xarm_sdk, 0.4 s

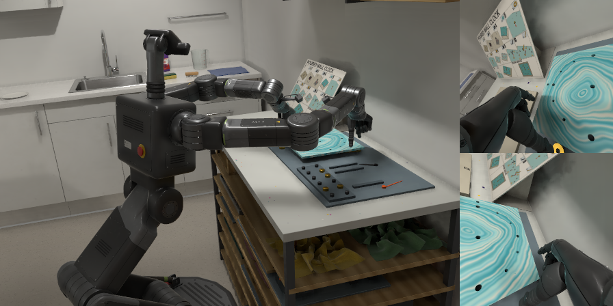R 652 -395 62, -1 0 -100, 95 32 -1, 66, tips 15 -9 124, 15 102 125, 7 44 74, -10 40 66, -21 39 60. L 565 -131 62, 0 0 -100, -95 -32 0, 66, tips 15 9 124, 15 -102 125, 6 -44 75, -10 -40 66, -21 -39 60. Base. Camera -700 -1330 645, 58 73 -36, 76 -64 -7
right.set_servo_cartesian([652.3, -395.4, 62.2, -179.6, 0.0, 108.5])
right.set_gripper_position(587)
right.move_thumb(14.9, -8.7, 124.0)
right.move_index(15.0, 101.6, 125.0)
right.move_middle(6.5, 43.5, 73.8)
right.move_ring(-9.7, 40.0, 65.9)
right.move_little(-21.5, 38.9, 59.8)
left.set_servo_cartesian([565.3, -130.9, 62.2, 180.0, 0.2, -71.5])
left.set_gripper_position(588)
left.move_thumb(15.2, 8.6, 124.2)
left.move_index(15.2, -102.1, 124.8)
left.move_middle(6.3, -43.5, 74.6)
left.move_ring(-9.9, -40.5, 66.3)
left.move_little(-21.4, -38.9, 59.8)
base.move(0.0, 0.0, 0.0)

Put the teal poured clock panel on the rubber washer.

right.set_servo_cartesian([653.0, -394.0, 61.9, -179.6, 0.0, 108.5])
right.move_thumb(14.9, -8.5, 124.1)
right.move_index(14.7, 101.4, 125.2)
right.move_middle(6.5, 43.5, 73.9)
right.move_ring(-9.7, 40.0, 65.8)
right.move_little(-21.3, 38.8, 59.9)
left.set_servo_cartesian([566.6, -128.3, 61.5, 180.0, 0.2, -71.5])
left.set_gripper_position(592)
left.move_thumb(15.0, 8.3, 123.9)
left.move_index(15.1, -102.4, 124.7)
left.move_middle(6.2, -43.8, 74.3)
left.move_ring(-9.9, -40.6, 66.2)
left.move_little(-20.9, -39.2, 59.7)
